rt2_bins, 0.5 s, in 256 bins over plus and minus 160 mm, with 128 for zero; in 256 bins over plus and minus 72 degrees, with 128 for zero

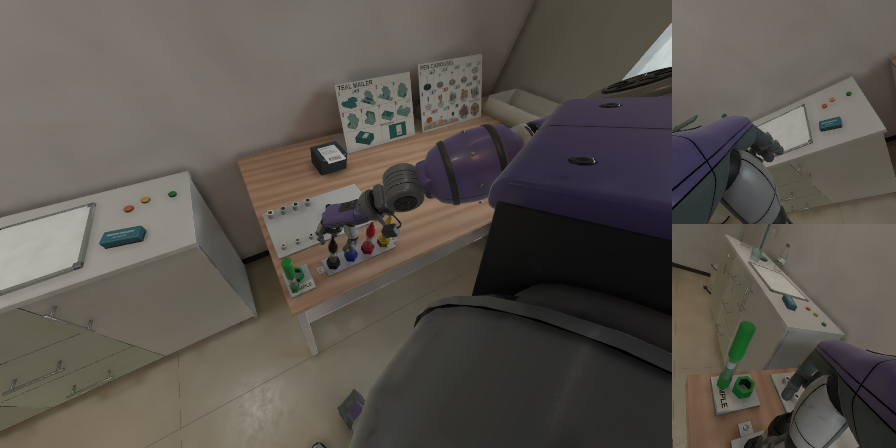R 330 -276 123, 3 14 -99, 88 47 10, 28, tips 15 17 124, 15 76 126, 6 44 73, -10 40 66. L 446 265 445, 0 0 -100, -100 0 0, 96, tips 15 12 123, 21 -106 124, 4 -106 125, -13 -107 122. Base. Head -45 50. Camera 102 -54 579, 45 -45 -77, -71 -71 0

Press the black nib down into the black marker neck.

0 128 128 122 128 128 128 180 128 128 128 128 128 128 127 128 129 128 128 128 128 128 128 128 128 128 0 128 128 128 128 128 128 128 128 128 128 128 128 128 128 128 128 128
